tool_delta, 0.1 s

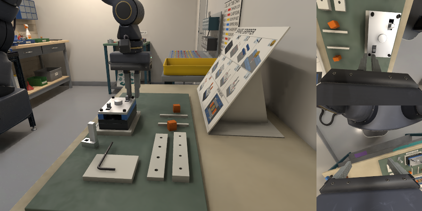R -372 -55 212, 0 100 0, 31 0 95, 110. L -77 182 582, -1 100 0, -99 -1 12, 13. Base. Camera 266, 0 36 93, 100 1 0

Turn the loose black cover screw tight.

R500500500500500500500 L502503500501500443487 B500500500
